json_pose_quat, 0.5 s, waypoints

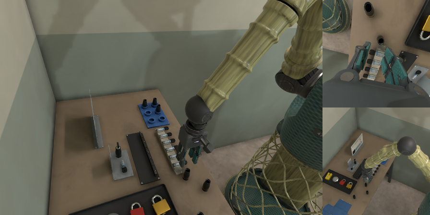R 665 -250 86, -1 -1 -100, 96 -28 -1, 41. Base. Camera 1059 39 676, -51 -60 -61, -80 59 9
{"arm": {"position": [0.665, -0.250, 0.086], "rotation": [0.000, 0.801, 0.599, -0.005], "gripper": 0.041}, "base": [0.000, 0.000, 0.000]}

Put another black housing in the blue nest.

{"arm": {"position": [0.675, -0.223, 0.086], "rotation": [-0.001, 0.801, 0.599, -0.002]}}
